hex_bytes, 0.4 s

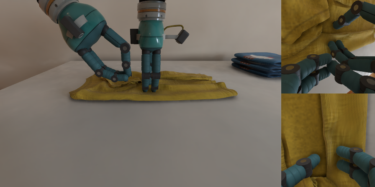R 23 126 288, 0 100 -1, 0 -1 -100, 24, tips 0 -21 145, 12 20 146, -12 20 146. L -38 83 252, 64 77 0, 77 -64 0, 0, tips 0 7 145, 12 -3 146, -12 -3 146. Base. Head 0 29. Camera 947, 0 48 88, 100 0 0

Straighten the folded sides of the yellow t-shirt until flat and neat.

7FE81A80B800800800E0E8008178038007DF80E8007DF80E800800800800800800FFF800800800800800800800800800800800800800800
